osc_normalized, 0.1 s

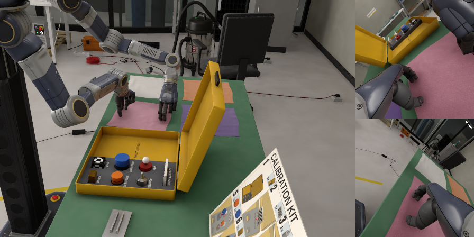R 295 200 15, 0 0 -100, 3 100 0, 49, tips 15 15 124, 24 79 125, 6 78 125, -10 40 65, -21 39 58. L 484 194 15, 0 0 -100, 3 100 0, 47, tips 15 -16 125, 24 -79 125, 6 -78 125, -10 -40 65, -21 -39 59. Base. Camera 630 -1131 771, -5 86 -50, 99 9 6

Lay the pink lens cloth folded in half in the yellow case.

[0.000, 0.000, 0.000, 0.000, 0.000, 0.000, 0.54, 0.000, 0.025, -0.006, 0.000, -0.016, -0.006, 0.000, -0.014, 0.000, 0.000, 0.000, -0.008, 0.000, 0.006, -0.008, 0.000, 0.000, 0.000, 0.000, 0.000, 0.000, 0.50, 0.000, -0.021, -0.006, 0.000, 0.022, 0.001, 0.000, 0.012, 0.000, 0.000, 0.000, -0.008, 0.005, 0.000, -0.008, 0.000, 0.000, 0.000]
